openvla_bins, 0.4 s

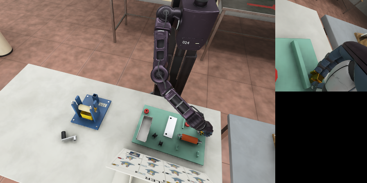R 352 222 886, 1 70 71, 95 -23 20, 13, tips 11 26 103, 17 51 106, 4 53 105, -11 46 102, -23 48 92. Base. Camera 860, 3 -60 -80

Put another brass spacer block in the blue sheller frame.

128 124 123 128 128 128 0 128 129 128 128 126 128 128 127 128 128 127 128 128 127 128 128 128 128
